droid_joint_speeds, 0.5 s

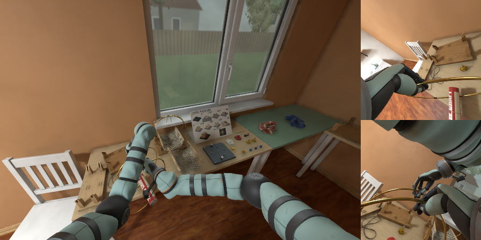R joints 60 13 -83 81 -13 -43 124, 475 186 1056, 33 59 -74, 72 35 60, 0, tips 11 48 99, 17 35 102, 3 37 104. L joints 46 -2 5 71 19 -143 136, 549 237 1063, 3 -6 -100, -11 -99 6, 0, tips 10 -43 102, 18 -40 104, 3 -44 106. Torso joints 426. Base. Head 0 32. Camera 87 1 1580, 84 0 -54, 0 -100 0

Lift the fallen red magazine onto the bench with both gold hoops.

[0.00, 0.00, 0.00, 0.00, 0.00, 0.00, 0.00, 1.00, 0.000, 0.000, 0.000, 0.000, 0.000, 0.000, 0.000, 0.000, 0.000, 0.00, 0.00, 0.00, 0.00, 0.00, 0.00, 0.00, 1.00, 0.000, 0.000, 0.000, 0.000, 0.000, 0.000, 0.000, 0.000, 0.000, 0.000, 0.055, 0.044, -0.106, 0.00, 0.00]
